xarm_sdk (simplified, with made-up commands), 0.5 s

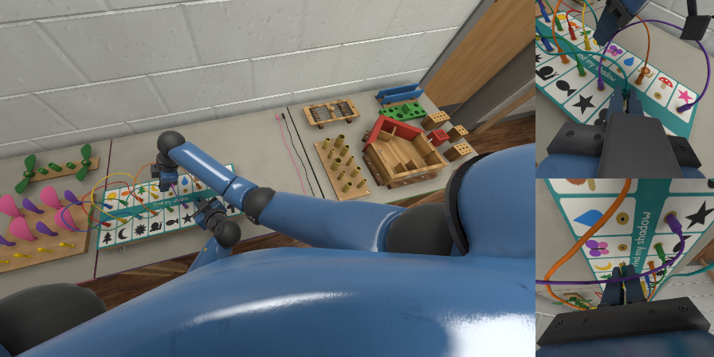R 471 295 105, -11 49 -87, -97 -22 0, 11. L 395 176 89, 73 46 -50, 54 -84 1, 11. Base. Camera 92 -13 769, 45 -9 -89, -20 -98 0
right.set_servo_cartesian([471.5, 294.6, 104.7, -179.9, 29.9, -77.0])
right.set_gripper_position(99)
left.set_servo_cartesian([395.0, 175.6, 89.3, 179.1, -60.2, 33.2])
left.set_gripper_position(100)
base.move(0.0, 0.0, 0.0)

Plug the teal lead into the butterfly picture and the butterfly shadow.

right.set_servo_cartesian([469.9, 293.9, 91.6, -180.0, 29.8, -77.4])
right.set_gripper_position(0)
left.set_servo_cartesian([394.8, 175.3, 88.7, 179.7, -59.9, 32.6])
left.set_gripper_position(0)
